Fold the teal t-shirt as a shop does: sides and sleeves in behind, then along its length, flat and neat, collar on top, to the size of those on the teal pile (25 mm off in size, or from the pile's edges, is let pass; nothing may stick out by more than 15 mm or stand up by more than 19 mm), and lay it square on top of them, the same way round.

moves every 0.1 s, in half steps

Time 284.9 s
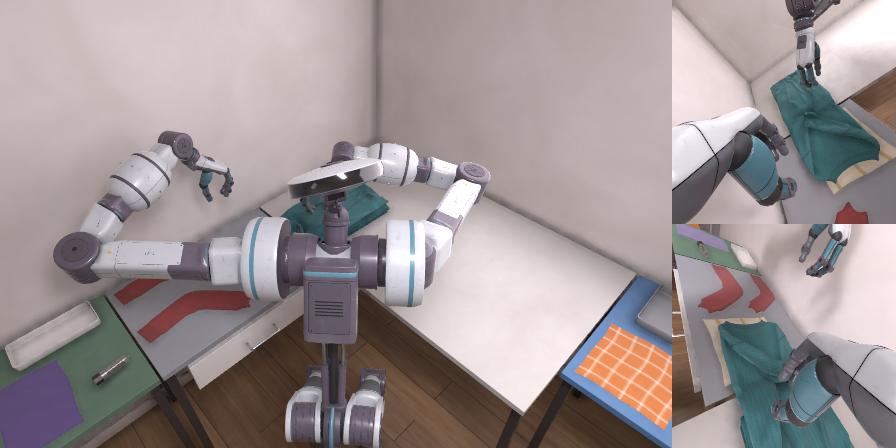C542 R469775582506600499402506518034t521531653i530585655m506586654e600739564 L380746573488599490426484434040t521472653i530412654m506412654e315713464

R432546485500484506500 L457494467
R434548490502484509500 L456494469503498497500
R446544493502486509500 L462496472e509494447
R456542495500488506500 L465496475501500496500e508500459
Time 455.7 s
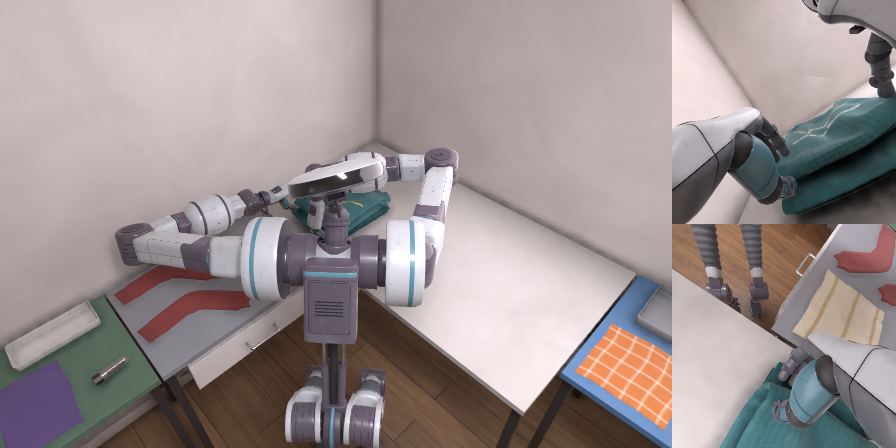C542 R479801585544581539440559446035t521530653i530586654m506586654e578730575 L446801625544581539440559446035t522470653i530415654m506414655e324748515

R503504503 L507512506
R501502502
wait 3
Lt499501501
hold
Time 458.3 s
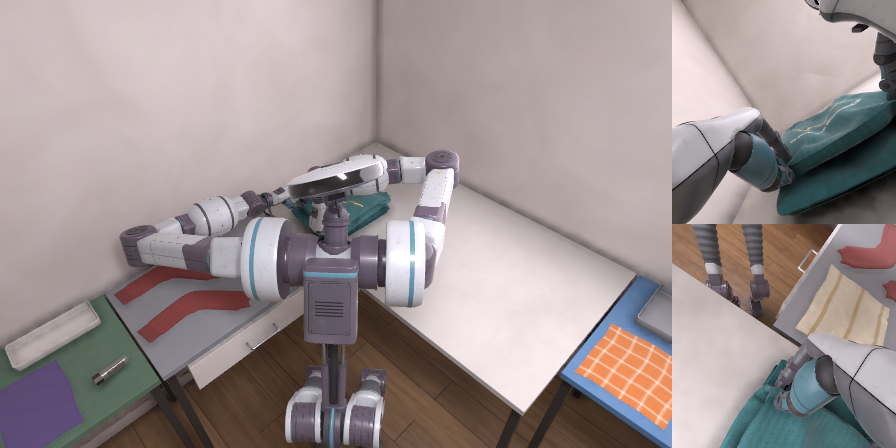C542 R481804586544581539440559446004t521541655i530566656m506564656e579732575 L448804627544581539440559446004t522456654i530429656m505434657e325753518

Rt501512497i500493498m500496498 Lt500489497i499511497m501503497
Rt501515496i499492497 Lt500487497i499512497m501504497
Rt502518495i499490496m500495497 Lt501484496i499512496m501506497
Rt503525492i499485494m501492496 Lt502477492i499518493m501509496
R500500500t504531489i499481492m501490495 L500500502t503471489i499522491m501511495
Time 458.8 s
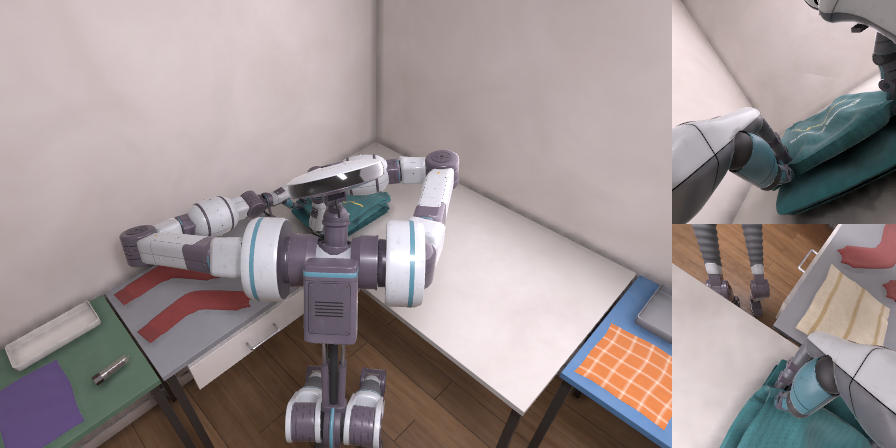C542 R481804586544581539440559446002t521542654i530565655m505564655e579732575 L448804627544581539440559446002t522454654i529432656m506433656e325753518

R500498500 L500498500t503471488m501511494
R500498500 L498498500m500511494
R498498500t504531489
R497498497 L499498498i500523491
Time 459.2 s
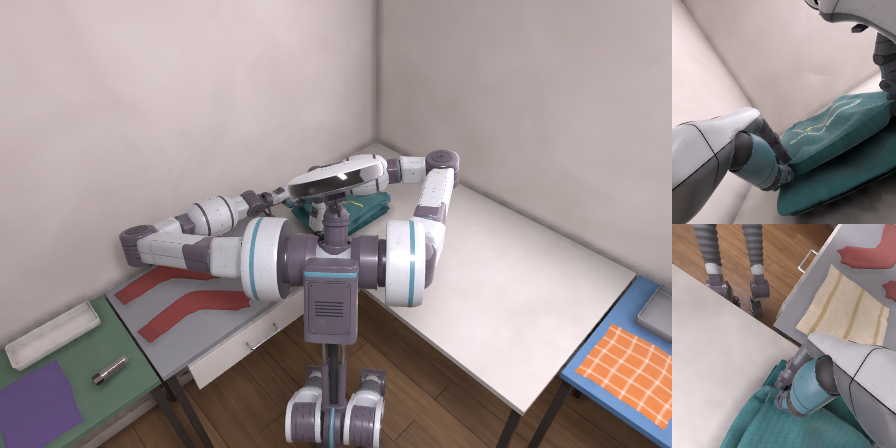C542 R481804586544581539440559446001t521543654i530564655m505564655e579732575 L448804627544581539440559446001t521454654i528432656m505434655e325752517

R495498497 L497498495
R495498497t504531488 L495498495t504471489
R493498494i498480491m501489494 L493498494
R491496494 L494498492
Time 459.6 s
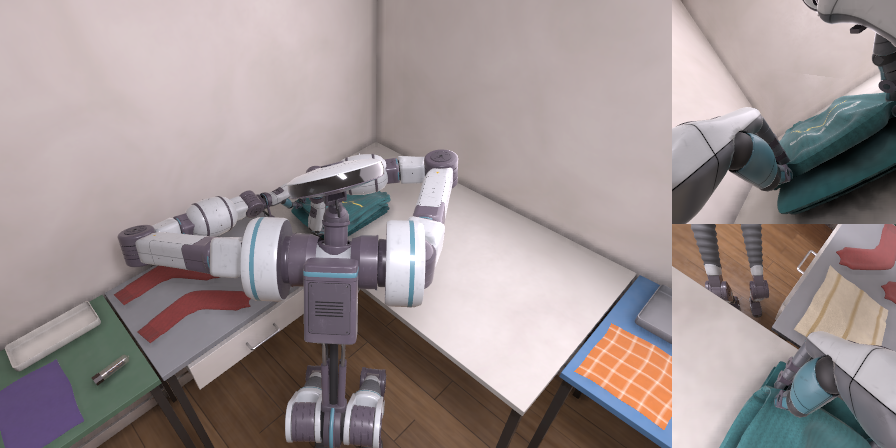C542 R479803585544581539440559446000t521543654i533563655m505564655e578732575 L447803626544581539440559446000t520454654i524432656m505434655e325751516

R488498491i495482492 L492498490
R488498491i491488494 L490498489
R488500491i494485493 L490498489
R488500491 L493500488
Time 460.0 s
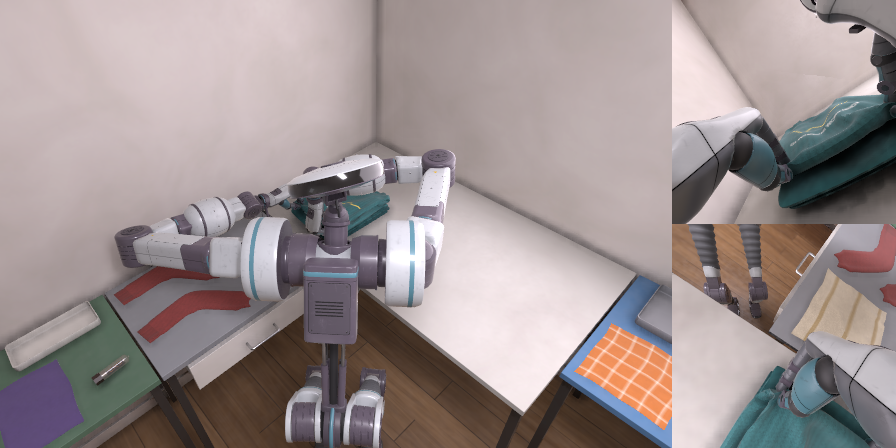C542 R477803583544581539440559446000t515545653i526563654m504564655e576732576 L445803624543581539440559446000t520454654i525432656m505434655e323750514

R486500490m503490495 L493500488
R486500490t509529490 L491500487
R488502491 L490500489
R490502491 L492502492
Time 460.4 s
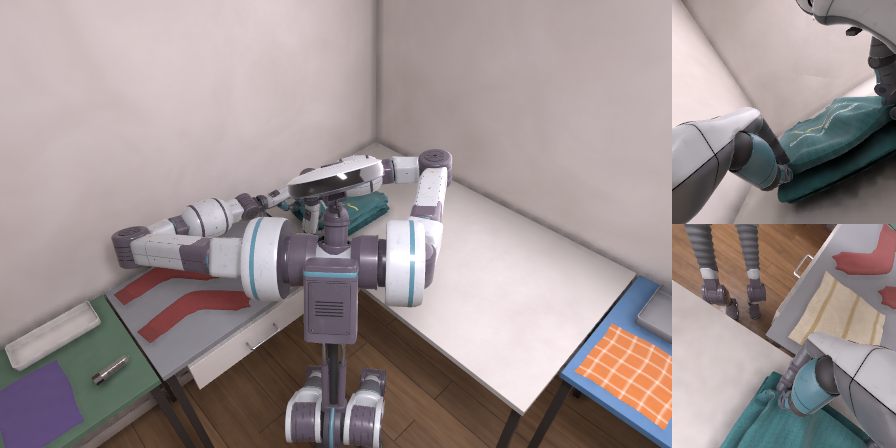C542 R474803581544581539440559446000t515545653i526563654m506564656e573732577 L443803621544581539440559446000t520454654i525432656m505434655e322748511

R491502494m500489494 L494502492
R493502494 L496502493
hold
R497500497i503482492 L499500498
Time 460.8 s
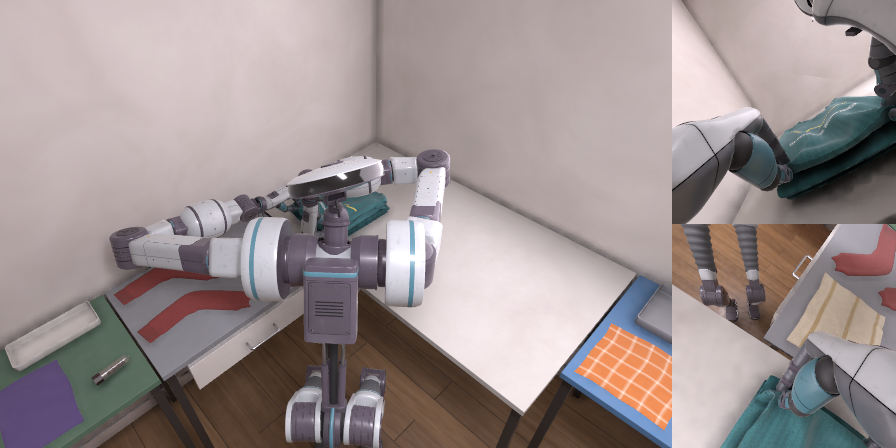C542 R473803580544581539440559446000t515545653i526563654m505564655e572732577 L442803620544581539440559446000t520454654i525432656m505434655e322747510

hold
hold
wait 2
R501500496 L498502500
R503502495 L496502499
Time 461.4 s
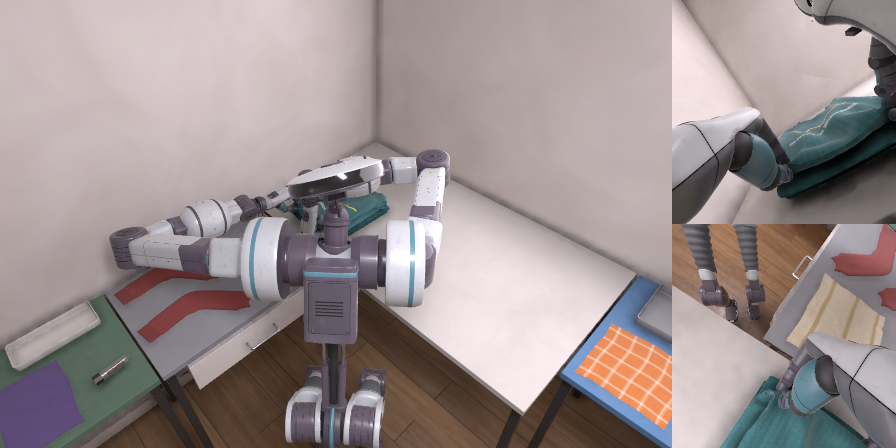C542 R473803579544581539440559446000t515545653i526563654m504564655e572732577 L442803620544581539440559446000t520454654i525432656m505434655e322747510

R504502491
R506500491
R506500491
R504502493e504494499
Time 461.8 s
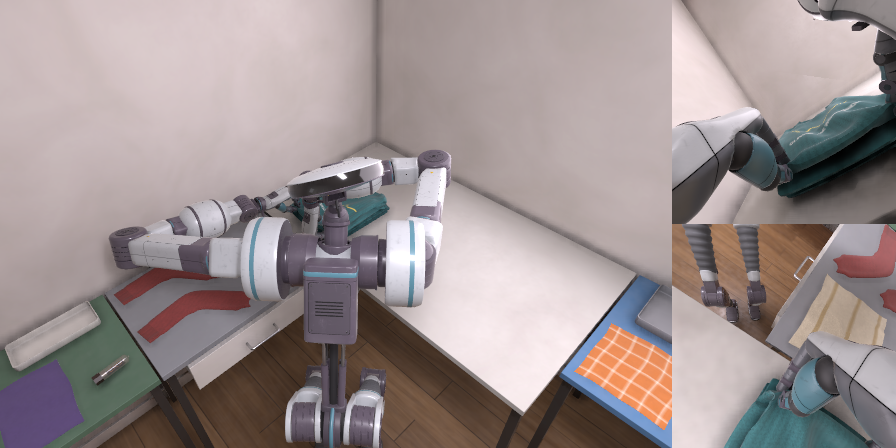C542 R474803578544581539440559446000t515545653i526563654m504564655e573733577 L442803620544581539440559446000t520454654i525432656m505434655e321747510

hold
R500500498
hold
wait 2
Rt509528490i503483493m502490495 Lt504472489i504522491
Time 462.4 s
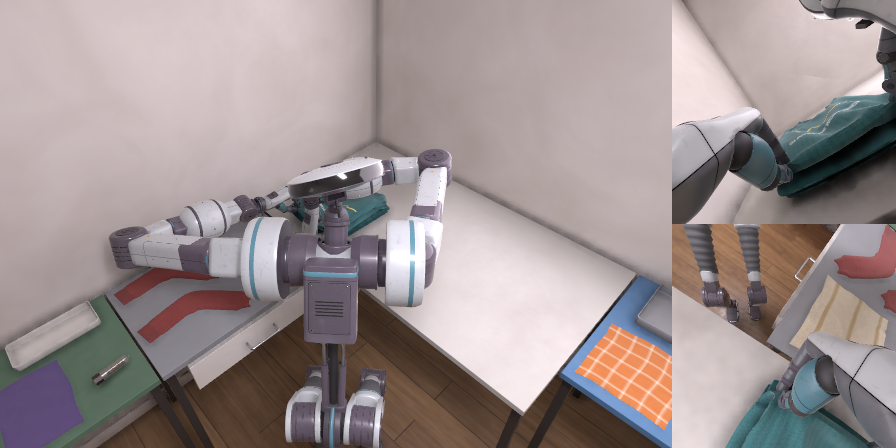C542 R474804577544581539440559446000t515545653i526563654m504564655e573732577 L442803620544581539440559446000t520454654i525432656m505434655e321747510

Rt508515495i503494497m501500497 Lt503485494i504510495m501500497
R500502500t506495499i502513501m501515499 L500502500t501506499i503491499m501488500
Rt504484500i499523500m501520499 Lt500518500i502483500m501481500
Rt504481501i499522500m501518500 Lt499520500i502483500m500482500
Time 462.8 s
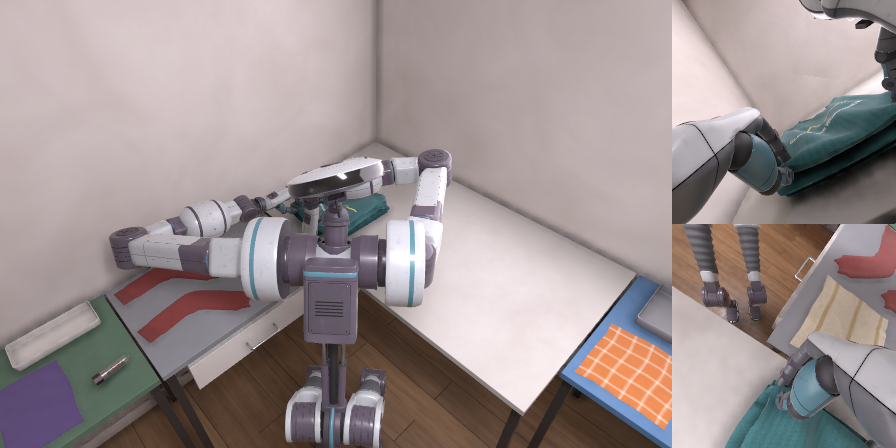C542 R474804577544581539440559446014t521540653i530572654m506577654e573732577 L442804620544581539440559446016t522459653i529423655m506422655e321747510

Ri500519500m500511501 Lt500516500i501488499m500489500
Rt500495500i500507500m500504500 Lt500512500i500496499m500497500
Rt500499500i500501500 L500502502
Rt500501500i500498500 Lt500500501
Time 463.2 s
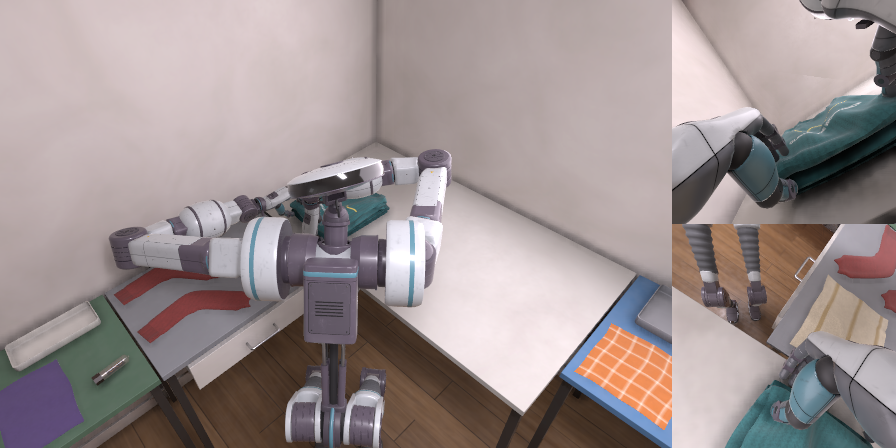C542 R474804577544581539440559446040t522528653i530589654m506587654e573732577 L442804620544581539440558446043t521476653i530412655m506413655e321747510

Lt500496500
Lt500495500
R498498500 L498498500
R497498497 L497498497
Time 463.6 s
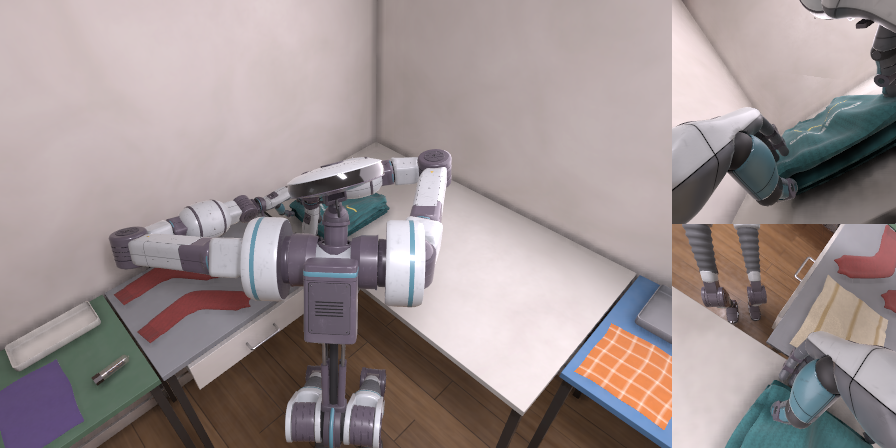C542 R474804577544581539440559446038t522529653i530587654m506587654e573732577 L442804620543581539440558446040t521473653i530412655m506413655e321747510

R495496495 L495496495t500498500
R493494494 L495496495
R491492494 L493494494
R488490489 L493494494
